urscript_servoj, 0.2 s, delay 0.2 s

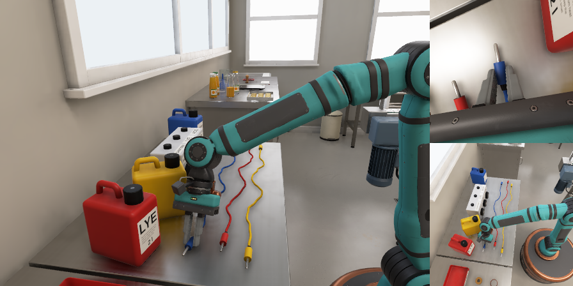R joints -29 5 112 30 59 91, 570 390 16, -10 43 -90, 97 23 0, 16. Camera 180 866 497, 52 -79 -34, -84 -54 -2
servoj([-0.5047, 0.0840, 1.9595, 0.5212, 1.0249, 1.5840])
rq_move(218)

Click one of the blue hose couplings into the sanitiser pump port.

servoj([-0.4949, 0.0639, 1.9278, 0.5065, 1.0740, 1.6045])
rq_move(255)
